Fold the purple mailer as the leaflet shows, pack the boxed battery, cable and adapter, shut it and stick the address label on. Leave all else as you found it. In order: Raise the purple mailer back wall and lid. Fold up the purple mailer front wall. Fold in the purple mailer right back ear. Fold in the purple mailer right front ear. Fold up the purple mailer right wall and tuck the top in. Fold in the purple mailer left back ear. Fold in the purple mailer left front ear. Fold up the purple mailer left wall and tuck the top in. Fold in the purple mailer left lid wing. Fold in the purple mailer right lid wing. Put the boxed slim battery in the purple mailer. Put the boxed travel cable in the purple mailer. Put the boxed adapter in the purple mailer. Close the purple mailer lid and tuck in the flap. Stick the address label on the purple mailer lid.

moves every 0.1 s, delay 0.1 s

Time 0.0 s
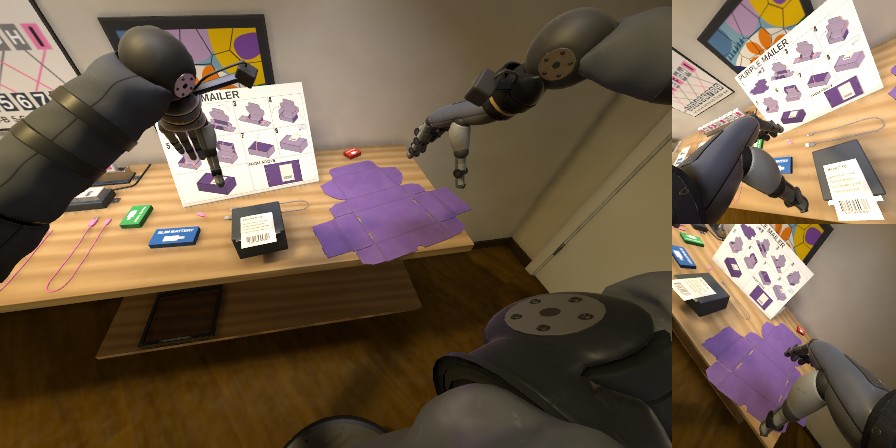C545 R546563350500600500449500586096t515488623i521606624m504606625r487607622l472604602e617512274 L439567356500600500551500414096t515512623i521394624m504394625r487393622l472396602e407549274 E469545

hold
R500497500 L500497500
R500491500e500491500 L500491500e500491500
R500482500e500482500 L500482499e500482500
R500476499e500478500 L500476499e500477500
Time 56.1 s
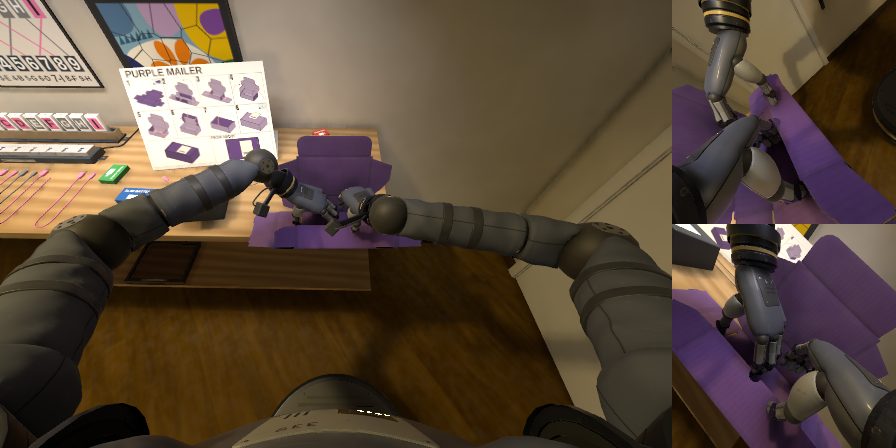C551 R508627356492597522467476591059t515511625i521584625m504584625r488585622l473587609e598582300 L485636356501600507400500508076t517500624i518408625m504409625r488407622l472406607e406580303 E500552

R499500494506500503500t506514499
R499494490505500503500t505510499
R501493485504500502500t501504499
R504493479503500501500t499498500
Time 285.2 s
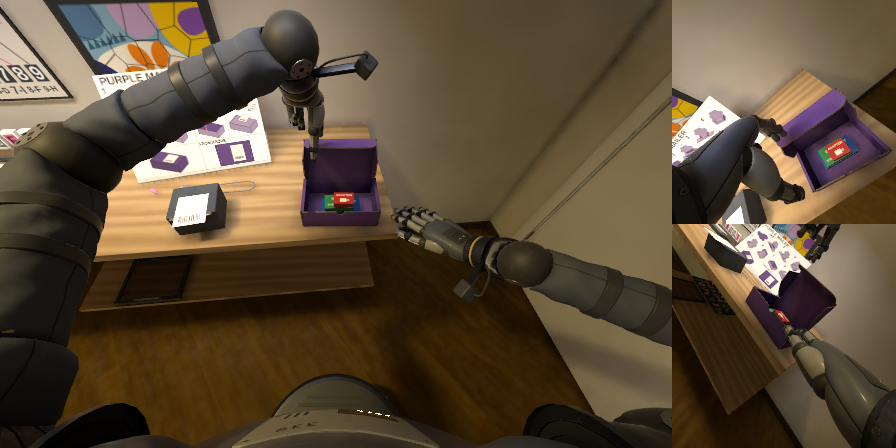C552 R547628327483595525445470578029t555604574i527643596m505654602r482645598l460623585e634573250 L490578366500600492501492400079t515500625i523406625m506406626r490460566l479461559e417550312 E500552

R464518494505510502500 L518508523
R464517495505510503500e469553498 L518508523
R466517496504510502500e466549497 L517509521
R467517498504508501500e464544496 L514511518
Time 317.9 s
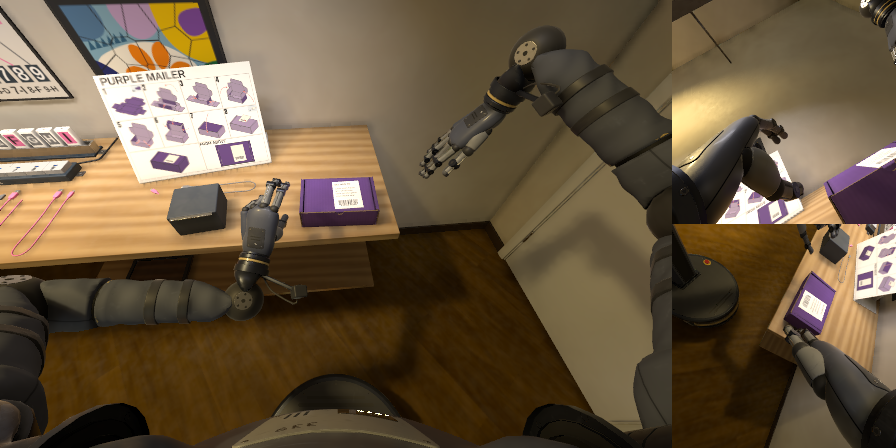C552 R576592361541591497409541505027t555604574i527643596m505650607r482645598l460623585e611556296 L470604345517530594495595470070t515496625i524410625m506411625r490460566l479461559e385587279 E500552

done
